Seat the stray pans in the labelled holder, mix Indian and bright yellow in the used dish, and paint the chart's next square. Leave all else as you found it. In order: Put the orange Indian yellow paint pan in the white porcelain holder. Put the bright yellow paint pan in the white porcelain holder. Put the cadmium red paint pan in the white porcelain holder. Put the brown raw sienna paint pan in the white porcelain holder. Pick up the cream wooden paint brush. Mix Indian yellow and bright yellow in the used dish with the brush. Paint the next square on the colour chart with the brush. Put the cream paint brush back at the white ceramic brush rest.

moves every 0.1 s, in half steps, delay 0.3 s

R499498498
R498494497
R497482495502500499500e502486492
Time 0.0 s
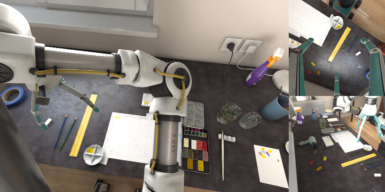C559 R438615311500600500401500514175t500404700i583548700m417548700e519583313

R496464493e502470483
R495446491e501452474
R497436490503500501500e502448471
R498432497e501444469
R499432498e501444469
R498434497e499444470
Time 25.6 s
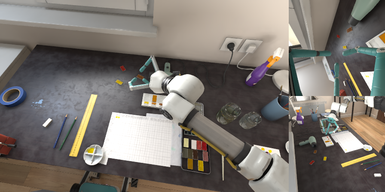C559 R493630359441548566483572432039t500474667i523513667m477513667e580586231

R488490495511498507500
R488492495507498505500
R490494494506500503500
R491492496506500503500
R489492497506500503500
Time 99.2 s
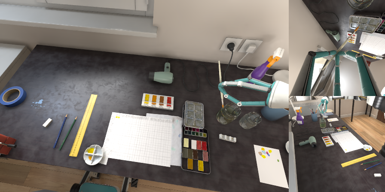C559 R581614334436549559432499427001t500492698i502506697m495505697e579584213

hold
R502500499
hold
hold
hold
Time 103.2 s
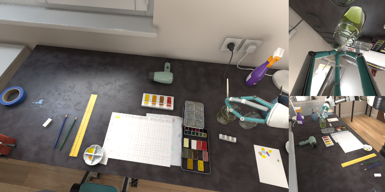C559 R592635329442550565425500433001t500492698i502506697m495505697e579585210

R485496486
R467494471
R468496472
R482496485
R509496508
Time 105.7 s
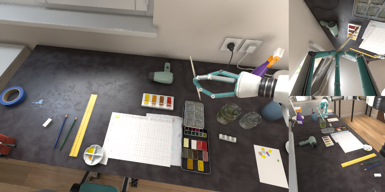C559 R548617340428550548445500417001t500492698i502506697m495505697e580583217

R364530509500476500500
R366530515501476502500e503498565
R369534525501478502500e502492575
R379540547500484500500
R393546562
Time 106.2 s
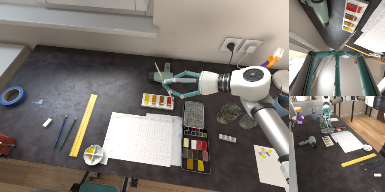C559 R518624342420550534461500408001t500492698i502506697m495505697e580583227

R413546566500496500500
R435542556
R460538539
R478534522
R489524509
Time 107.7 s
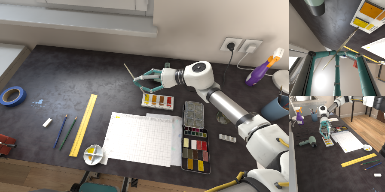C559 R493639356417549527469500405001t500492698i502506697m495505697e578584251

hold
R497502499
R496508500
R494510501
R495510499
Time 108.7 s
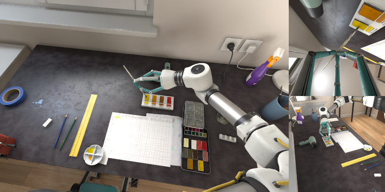C559 R493642355417549527469500405001t500492698i502506697m495505697e578585251

R501498525
R501498509
R496496489
R496496477
R495492475
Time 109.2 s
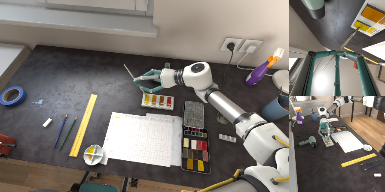C559 R493642358417549527469500405001t500492698i502506697m495505697e577586254

R495480475
R492466474500498500500
R473462458500492500500
R451470438499486498500e504490479
R430478418499482498500e504490479
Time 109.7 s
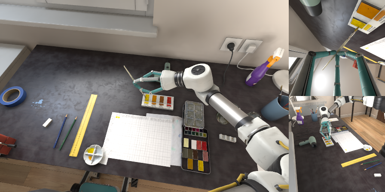C559 R493639354417549527469500405001t500492698i502506697m495505697e578585249

R418484406502478499500e504492479
R412488400500476500500
R411490399500476500500
R411490399500476500500
R411492399500474500500
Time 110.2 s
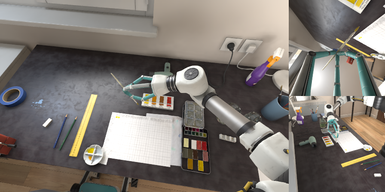C559 R479635336415550517481501402001t500492698i502506697m495505697e579583244

R411494399500474500500
R411498399500474500500
R410502397498476501500
R411504399498476501500e496500525
R411506399500476500500e494500534
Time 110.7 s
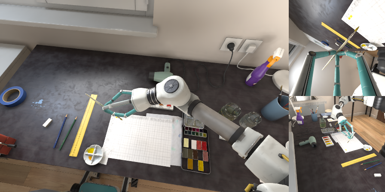C559 R460634314413550501499501400001t500492698i502506697m495505697e579584244

R413506398500476500500e490500543
R413510398500476500500e488504551
R415510401500476500500
R425510414500480500500
R441510430500484500500
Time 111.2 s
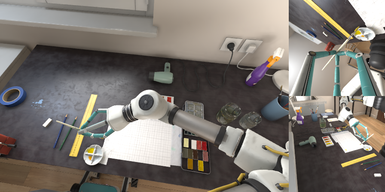C559 R442635291415550486517500401001t500492698i502506697m495505697e577584253

R461516453500488500500
R478522469500492500500
R488520484
R495512491
hold
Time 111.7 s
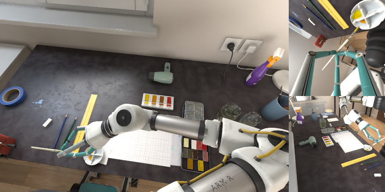C559 R430639276417550476528501404001t500492698i502506697m495505697e573586265

hold
hold
hold
hold
R500506500
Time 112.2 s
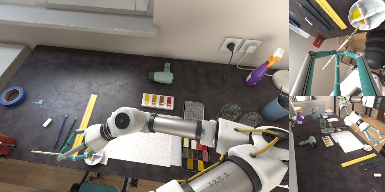C559 R430640275417550475529501404001t500492698i502506697m495505697e573586266

R504514502
R505518501
R505518501
R504512495
R500508493
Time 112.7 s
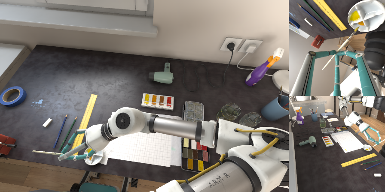C559 R431642276417550475529500404001t500492698i502506697m495505697e573588265

R493504492
R486500496
R487498505
R493498511
R503498510
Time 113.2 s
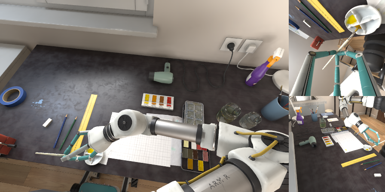C559 R431645275417550475529501404001t500492698i502506697m495505697e573589265

R510500501
R509498492
R501498486
R491498489
R485500495e495494512
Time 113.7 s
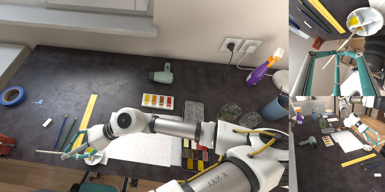C559 R432645276417550475529500404001t500492698i502506697m495505697e573589264

R486498504e495498512
R494498510e498498504
R502498508
R510498501
R508498493
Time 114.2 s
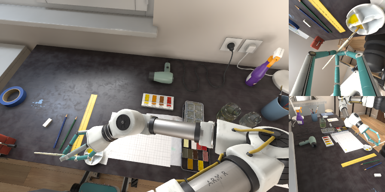C559 R430644276417550475529500404001t500492698i502506697m495505697e572588266

R502498487
R491500489
R485500495
R486498504
R494498510
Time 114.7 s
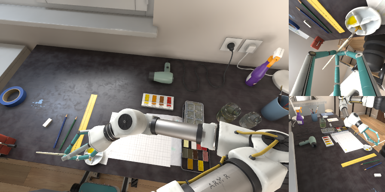C559 R432644275417550475529501404001t500492698i502506697m495505697e573588264

R505498509
R510498501
R508498493
R501498486
R491500489
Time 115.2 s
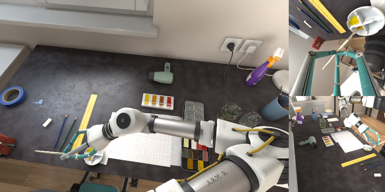C559 R431645276417550475529500404001t500492698i502506697m495505697e573588265

R485500495
R486498504
R494498510
R503498510
R510498501
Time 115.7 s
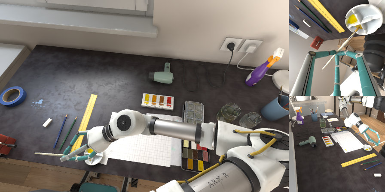C559 R430645275417550475529501404001t500492698i502506697m495505697e573588266

R508498493
R501498486
R491500489
R485500495
R486498504
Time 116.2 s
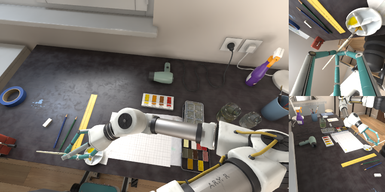C559 R432644276417550475529501404001t500492698i502506697m495505697e573588264

R494498510
R503498510
R508498502
R504496495
R498492492
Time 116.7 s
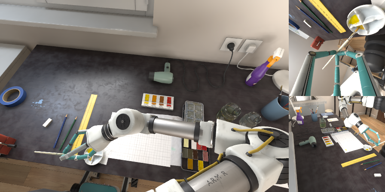C559 R431645276417550475529500404001t500492698i502506697m495505697e573589266

R488480491
R484468496
R498464517500506500500e503480489
R519468545500512500500
R544476572500518500500
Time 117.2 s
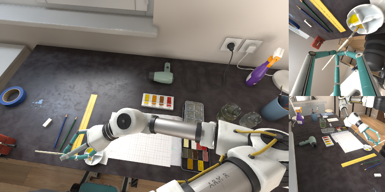C559 R430642275417550475529500404001t500492698i502506697m495505697e573588266

R560484588500522500500
R568492597500524500500
R570496598500524500500
R569500599500526500500
R569504599500528500500
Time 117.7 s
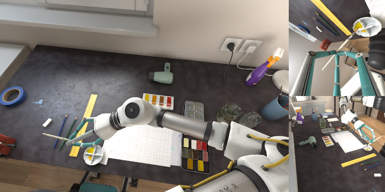C559 R439637291414550486516500401001t500492698i502506697m495505697e576585256

R566510598500528500500e509500467
R562514596500528500500e506498478
R552514583502526499500
R542514566502522499500
R528516544502516499500
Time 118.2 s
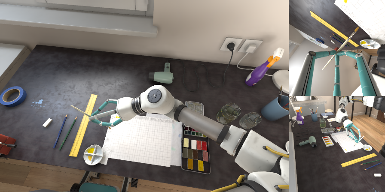C559 R454639314413549503497500400001t500492698i502506697m495505697e578585249

R517520525
R507516512
R500508504500502500500
R498500501
hold
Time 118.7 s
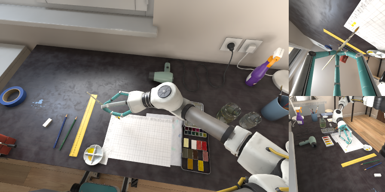C559 R461643325414550512486501401001t500492698i502506697m495505697e578586248

hold
hold
hold
hold
hold
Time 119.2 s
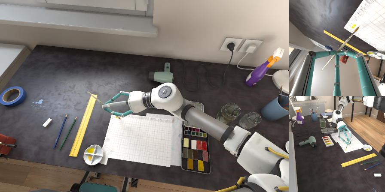C559 R461643325414550513486500401001t500492698i502506697m495505697e578586248

R500500504
R503504510
R503506512
R497506511
R492506507
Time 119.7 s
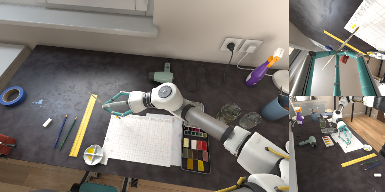C559 R461644326414550513485500401001t500492698i502506697m495505697e578586249

R489504502
hold
R495500499
hold
hold
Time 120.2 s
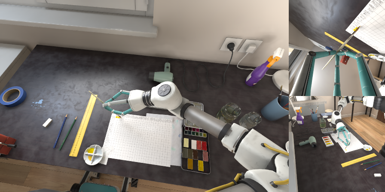C559 R460645327414549513486500401001t500492698i502506697m495505697e578587251

hold
R499498494
R501498490
R501498495
R501498502
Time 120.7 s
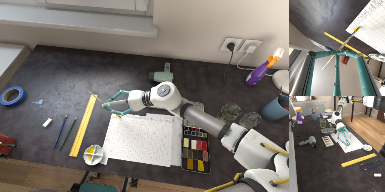C559 R460645327414550513486500401001t500492698i502506697m495505697e578587251

R500498507
R500498507
R498496504
R494496501
R494498497
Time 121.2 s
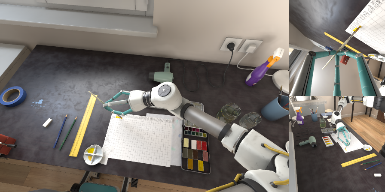C559 R461645328414550513486500401001t500492698i502506697m495505697e578587251

R494498494
R497498490
R496498489
R495498491
R493498495
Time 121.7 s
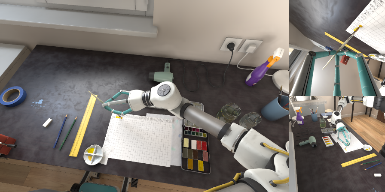C559 R460645327414550513486500401001t500492698i502506697m495505697e578587251

R494498501
R496498505
R500498507
R501496509
R497496506
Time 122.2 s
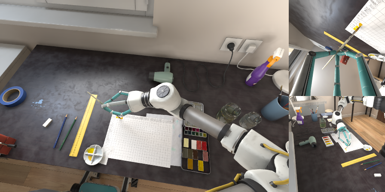C559 R460645327414550513486500401001t500492698i502506697m495505697e578587251

R495496503
R494498497
R493498492
R496498489
R496498489
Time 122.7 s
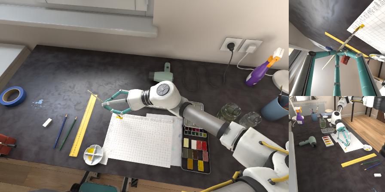C559 R460645328414550513486500401001t500492698i502506697m495505697e577587252

R499496491
R501494495
R503492498
R502490499
R501488495
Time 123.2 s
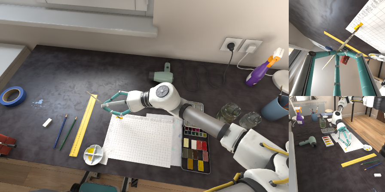C559 R459645327414550513486500401001t500492698i502506697m495505697e578587251

R501486490
R502486487
R502488487
R499490491
R499494494
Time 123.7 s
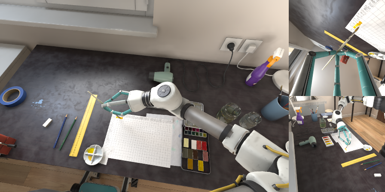C559 R460643326414550513485500401001t500492698i502506697m495505697e578586249

R498496497
hold
hold
hold
hold
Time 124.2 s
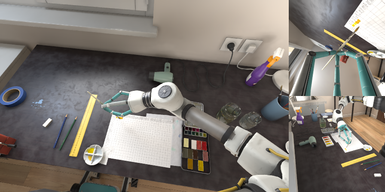C559 R461642325414550513485500401001t500492698i502506697m495505697e578586248

R501506506
R506512515
R506512518
R502508515
R497504506
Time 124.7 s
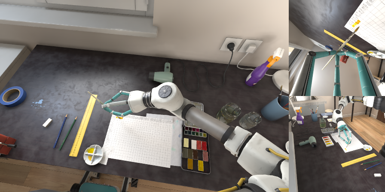C559 R461643326414550513486501401001t500492698i502506697m495505697e578587249

R492504502
R491504501
R491502501
R493500500e501492502
Re499492503
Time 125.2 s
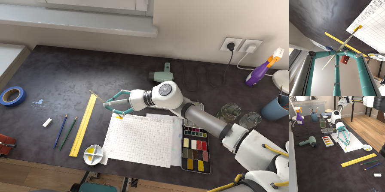C559 R461645328414549513486500401001t500492698i502506697m495505697e578587251

hold
hold
R499496498
R501494497
R501492497
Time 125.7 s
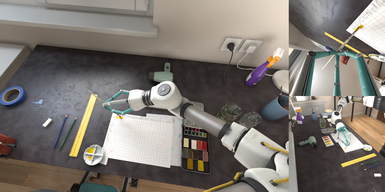C559 R461645328414550513486500401001t500492698i502506697m495505697e578586252

R499488498
R491474501
R489460502
R514448501500504500500
R551446501500506500500
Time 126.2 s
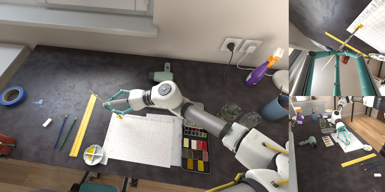C559 R461643328414550513485500401001t500492698i502506697m495505697e578586251

R592448500500510500500
R616452500500512500500
R626456501500514500500
R630460501500516500500
R631464503500520500500
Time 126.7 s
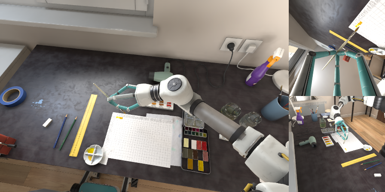C559 R473633329415550517480500402001t500492698i502506697m495505697e580583240

R632468505500522500500
R632470505500522500500
R633470506499522498500
R633470506499522498500
R632468505500522500500
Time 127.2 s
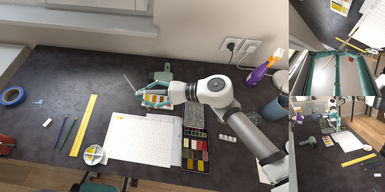C559 R502626331418549530466500406001t500492698i502506697m495505697e580584221

R632470505500522500500e494506469
R632470505500522500500e495508475
R630470506500522500500
R632468505500522500500
R631472503500522500500
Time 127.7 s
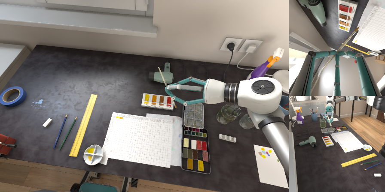C559 R532620333424549543451500413001t500492698i502506697m495505697e579584213

R631474503499522498500
R631480503499522498500
R633484502499524498500
R631492503500524500500
R624498502502524499500
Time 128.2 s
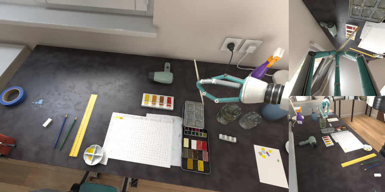C559 R562614336432550554437500422001t500492698i502506697m495505697e579584211

R598508501502518499500
R567516500499512498500
R534514499499508498500
R512506500
R502500499
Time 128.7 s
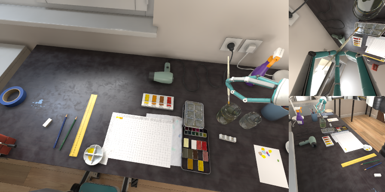C559 R587615337441549564427500432001t500492698i502506697m495505697e580583215

hold
hold
hold
hold
hold
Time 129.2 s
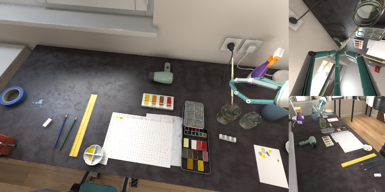C559 R589617338442550565425500433001t500492698i502506697m495505697e580583215

hold
R501516490
R505538481
R513566470
R514580464
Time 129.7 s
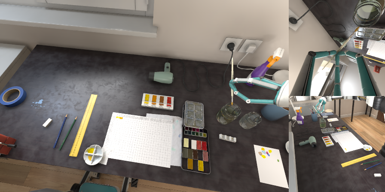C559 R589617337442550565425500433001t500492698i502506697m495505697e580583215

R508580458
R498566457
R493538467
R496516486
R513502511
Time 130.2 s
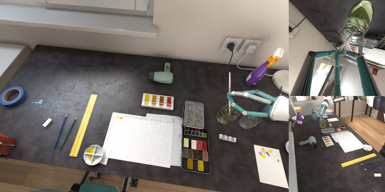C559 R592633330442550565425500433001t500492698i502506697m495505697e579584211

R527498526
R526496524
R511496512
R483496487
R467496471
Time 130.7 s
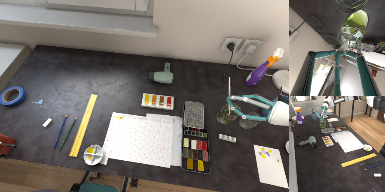C559 R595636332442550565425500433001t500492698i502506697m495505697e579584215

R467496471
R482496485
R509496511
R528496528
R527496526
